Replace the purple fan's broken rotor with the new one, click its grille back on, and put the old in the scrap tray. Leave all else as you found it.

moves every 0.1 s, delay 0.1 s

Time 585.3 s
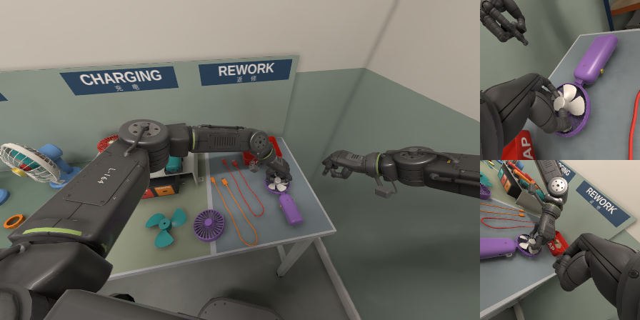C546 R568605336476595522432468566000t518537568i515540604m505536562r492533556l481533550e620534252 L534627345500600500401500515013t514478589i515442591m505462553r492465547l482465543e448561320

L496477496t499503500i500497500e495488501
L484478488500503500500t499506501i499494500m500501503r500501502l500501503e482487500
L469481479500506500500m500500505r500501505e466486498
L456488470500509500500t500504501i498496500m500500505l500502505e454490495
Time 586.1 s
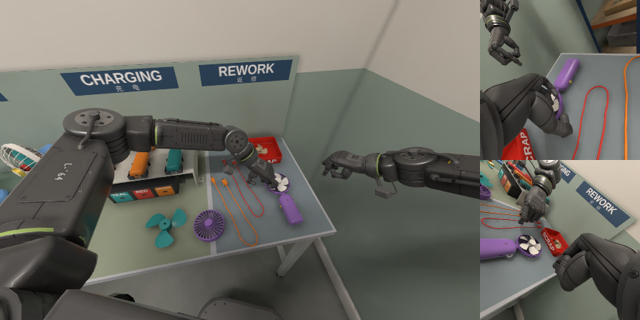C546 R568605336476595522432468566000t518537568i515540604m505536562r492533556l481533550e620534253 L513619331500600501404500529023t513485590i513435591m505463561r492466553l482466548e424554317

L443500460499511500500l500500501
L443500460499511500500l500500501
L443501460499511501500e451500471
L444501460499511501500e452499467
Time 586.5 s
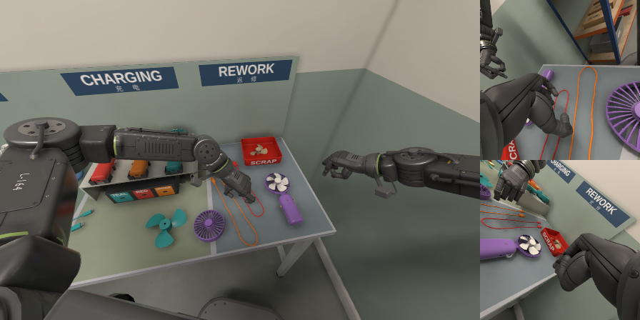C546 R568605336476595522432468566000t518537568i515540604m505536562r492533556l481533550e620534253 L497619320501600501408500539023t513486591i513435591m505464562r492466555l482467550e410555310

L446501461499511501500e456500465
L454500467499509500500e463501467
L465500474499507501500
L479500484
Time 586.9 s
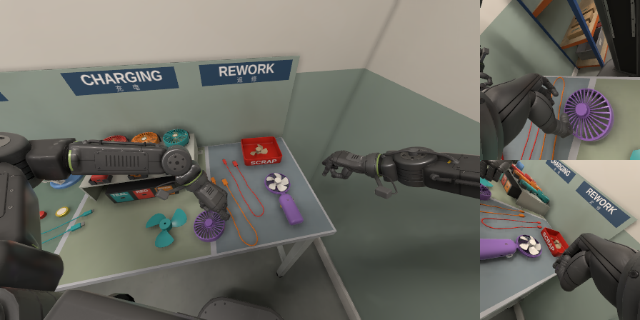C546 R568605336477595522432468566000t518537568i515540604m505536562r492533556l481533550e620534253 L479619307501600500413500550024t513486591i513435591m505464562r492466555l482467550e393555297

L490500492
L496500497500501500500
hold
hold
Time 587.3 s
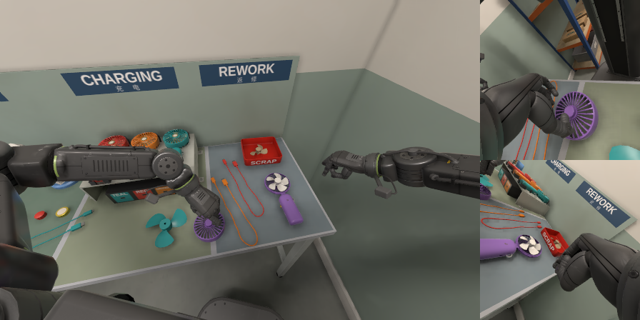C546 R568605336477595522432468566000t518537568i515540604m505536562r492533556l481533550e620534253 L476619305500600500414500551024t513486591i513435591m505464562r492466555l482467550e391555294

hold
L500507501
L501513503
L501517503
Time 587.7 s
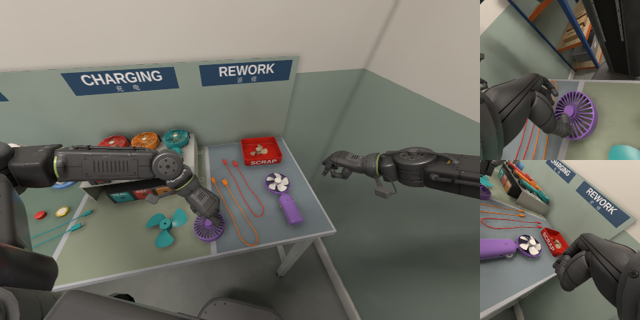C546 R568605336477595522432468566000t518537568i515540604m505536562r492533556l481533550e620534253 L476620305500600500414500551024t513486591i513435591m505464562r492466555l482467550e391555295

L500517502
L500516501
L500514500
L500509499
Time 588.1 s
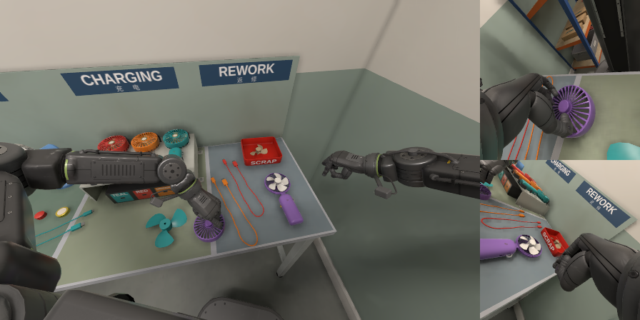C546 R568605336477595522432468566000t518537568i515540604m505536562r492533556l481533550e620534253 L476627306500600500414500551024t513486591i513435591m505464562r492466555l482467550e393558296

hold
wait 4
L500500499
L501500499
hold
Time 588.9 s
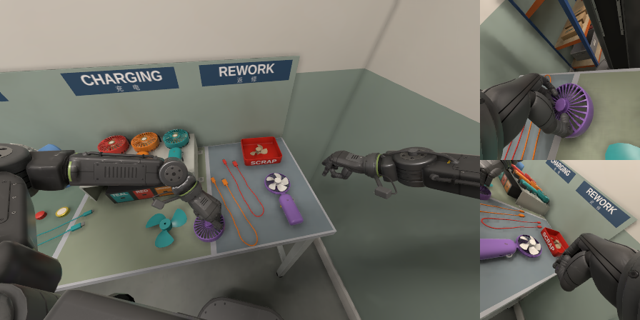C546 R568605336477595522432468566000t518537568i515540604m505536562r492533556l481533550e620534253 L476628306500600500414500551024t513486591i513435591m505464562r492466555l482467550e393558296

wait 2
Lt501498500i501503500
Lt501495500i501505500
hold
Li500505500
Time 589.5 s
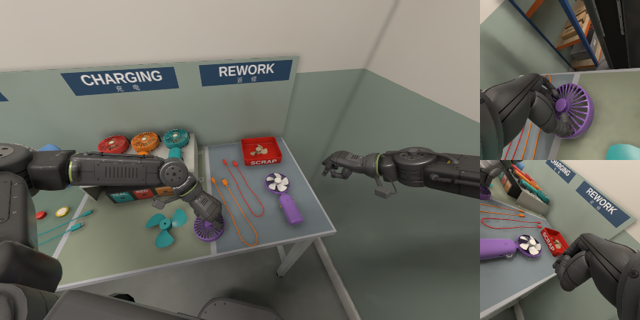C546 R568605336477595522432468566000t518537568i515540604m505536562r492533556l481533550e620534253 L477628306500600500414500551021t513484591i514438591m505464562r492466555l482467550e393558297

Li500505500
Lt500498500i500505500
Lt500498500i500505500
Lt501497500i501505500
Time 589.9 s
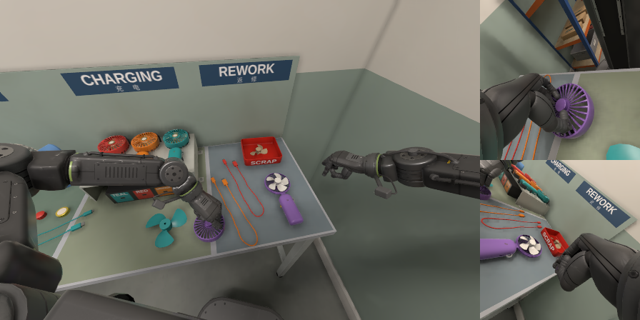C546 R568605336477595522432468566000t518537568i515540604m505536562r492533556l481533550e620534253 L477628306500600500414500551013t514480591i514444591m505464562r492466555l482467550e393558297

Lt501496500i501505500
Lt500499499i500502499
Lt500495497i501505497m500500498r500500498l500500498
Lt500491496i501508495m500500497
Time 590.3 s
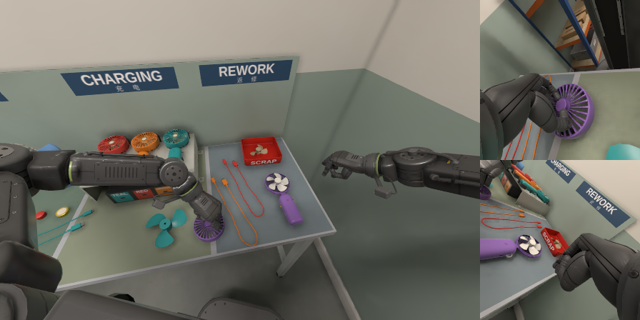C546 R568605336477595522432468566000t518537568i515540604m505536562r492533556l481533550e620534253 L477628306500600500414500551010t514478590i515447591m505464561r492466554l482467549e393558297

L499498499r500500497l501500498
L499490499t501490496i502511495m500500497l501500498
L501480500t501492497i502510496m500500497r500500498
L510470506500498500500t500495498i501507498r500500498l500500498
L521466513500496500500t500496498i501506498m500500497r500500498l500500498e514485515
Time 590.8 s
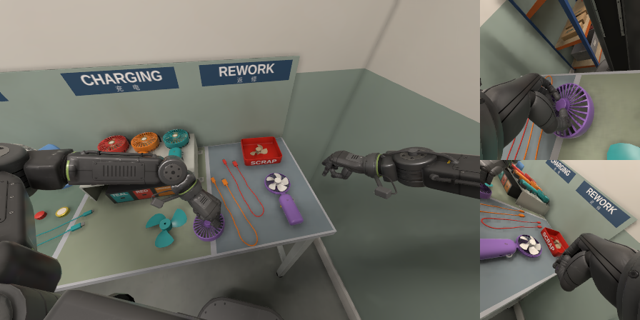C546 R568605336477595522432468566000t518537568i515540604m505536562r492533556l481533550e620534253 L477625306500600500414500551010t514477591i515447592m505463558r492466552l483467547e392558296

L536474523500493500500r500500498
L548485531500491500500m500500498r499500498l500500498
L555495536500490500500m500499498
L558499538500489500500t500494497i501507496r500499498l500499498e552498535
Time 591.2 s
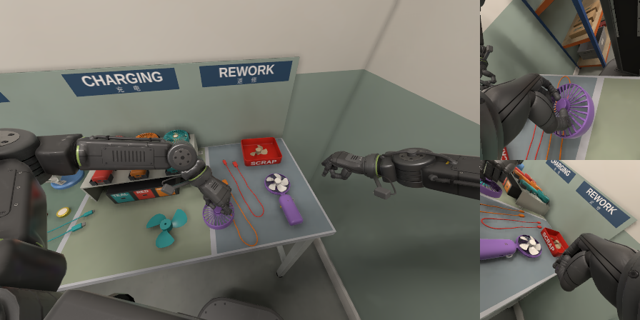C546 R568606336477595522432468566000t518537568i515540604m505536562r492533556l481533550e620535253 L489617315500600500410500544010t514477591i515447592m505463555r492466549l482467545e404554306

L558500538500489500500t500493497i501508496e553497531
L558500538501488499500t500492496i502509495m500499499r500499499
L557499538501488499500t500491496i502510495r500499499l500499499
L557499538501488499500t501490495i502511494m500500499
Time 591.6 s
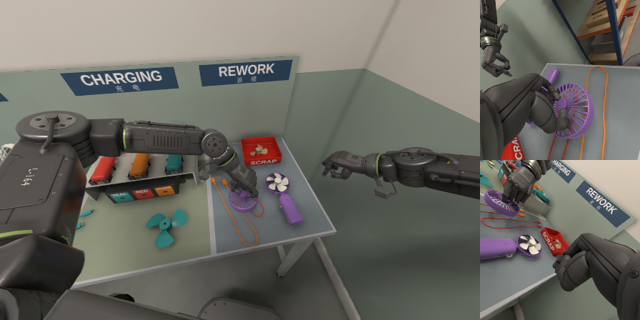C546 R568605336477595522432468566000t518537568i515540604m505536562r492533556l481533550e620534253 L506616326499600499406500534010t514477591i515447592m505462553r492465548l482466543e417553314

L557500537501489499500
L555500536501489500500r499499500e558504512
L547500530501491500500
L536500524502492499500
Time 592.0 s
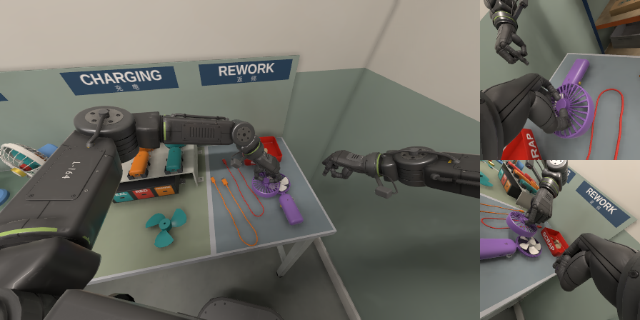C546 R568605336477595522432468566000t518537568i515540604m505536562r492533556l481533550e620534253 L527616340499600499402500520010t514477591i515447592m505462553r492464547l482465543e441554320

L521500514
L509500507
Lt500492496i502510495
Lt499495498i501507497
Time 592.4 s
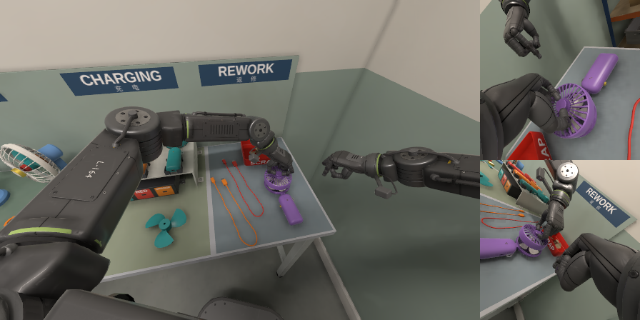C546 R568605336477595522432468566000t518537568i515540604m505536562r492533556l481533550e620534253 L534616345500600500401500515010t515477591i515447592m505462553r491464547l482465543e446555320

L499500499500500500500t500496498i501506498
hold
Lm500500501
L499504499t500496498i501506497
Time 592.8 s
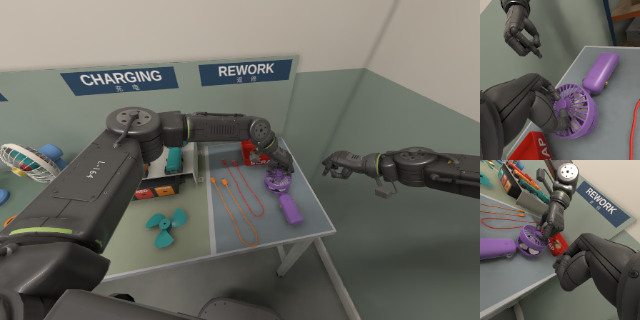C546 R568605336476595522432468566000t518537568i515540604m505536562r492533556l481533550e620534253 L535617345500600500401500515010t514477591i515447592m505462553r491464547l482465543e446555320

L500512500
L501518501
L500519501m500500499
L499517500i501507497
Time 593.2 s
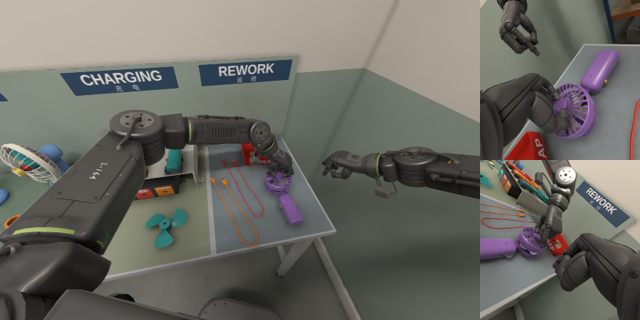C546 R568605336477595522432468566000t518537568i515540604m505536562r492533556l481533550e620534253 L535621345500600500401500515010t514477591i515447592m505462553r491464547l482465543e448559320

L499515499
L499514499
L499517499t500494498
L499517499t500493498i502509497e504507499
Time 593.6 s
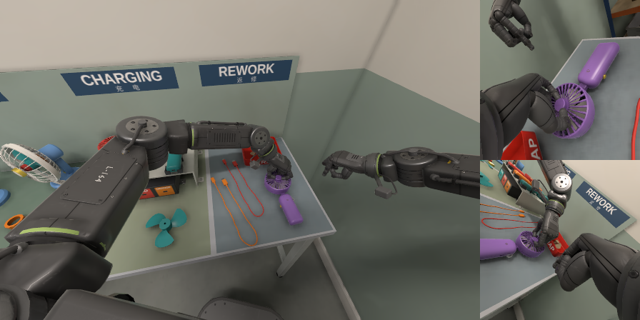C545 R568605336477595523432467565000t518537568i515540604m505536562r492533556l481533550e620534253 L535624346501600500401501515010t514477590i515446591m505462552r491464547l482465543e448561321

Lt501492498
Lt501491498i502511497
hold
hold
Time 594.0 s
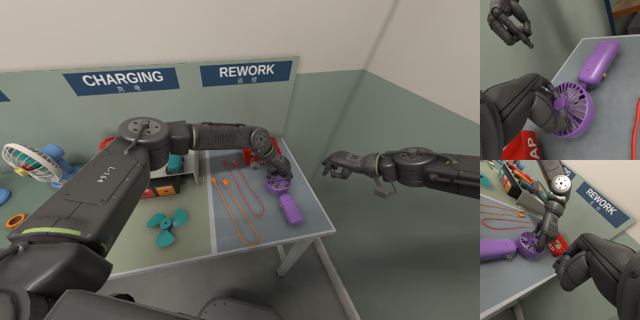C545 R568605337477595523432467565000t518537568i515540604m505536562r492533556l481533550e620535254 L536625347501600501401501515010t515477589i515446590m505462552r491464547l482465543e449561321

L499508499t500493498i501509498
L499502499t500498500i500503500
L499497499t500501500i500500501
L500492498t500502500i500499500
L500486498t500503500i500498500
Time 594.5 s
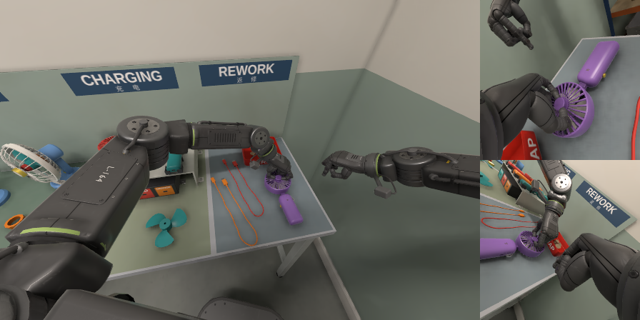C546 R568605336476595522432468566000t518537568i515540604m505536562r492533556l481533550e620534253 L535624346500600500401500515011t515477589i515445590m505462552r491464547l482465543e448560320

L498479498t500503500i500497500
L492467499t499506500i499493500m500501502r500500501l500500501
L483457501t497510502i498488501m500500505r500502503l500501503e483475499
L469453504t498510502i498488502m500500505r501503504l501503504
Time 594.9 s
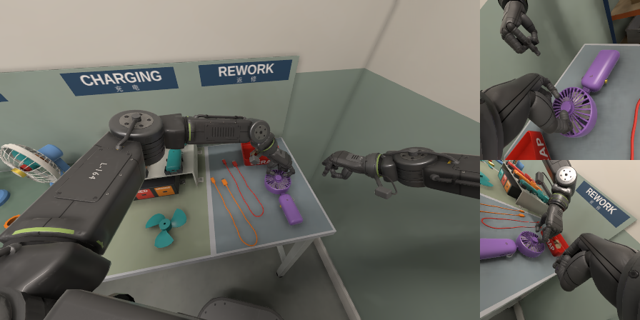C546 R568605336476595522432468566000t518537568i515540604m505536562r492533556l481533550e620534253 L533615346500600500401500515021t514484590i514438591m505463554r491464548l481465544e445555320

L458457505t499507502m500500505r500501505l500501503
L457465505m500500505
L463474504m500501504r500500503l500500501
L477485502t500501500r500500502l501500501
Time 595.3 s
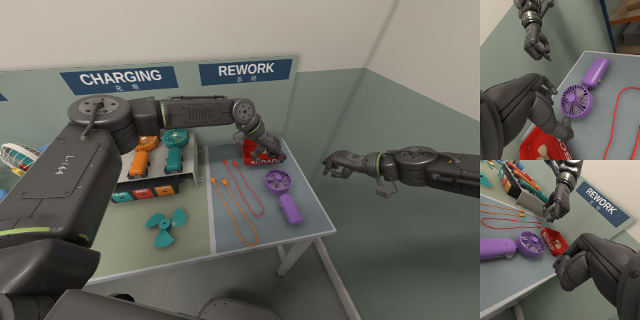C546 R568604336476595522432468566000t518537568i515540604m505536562r492533556l481533550e620534252 L522603347500600500401500515032t513491592i513430592m505463560r491466553l481466547e436548319

Lr500500502l501500501
Lm500500501l500500501
Lr500500501l500500501
Ll500500501
